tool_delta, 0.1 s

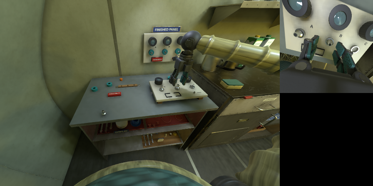R 244 329 506, 0 100 0, 99 0 14, 55. Base. Head -8 40. Camera 437, 0 64 77, 100 0 0

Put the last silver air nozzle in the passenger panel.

R491461488500500500501 B500500500
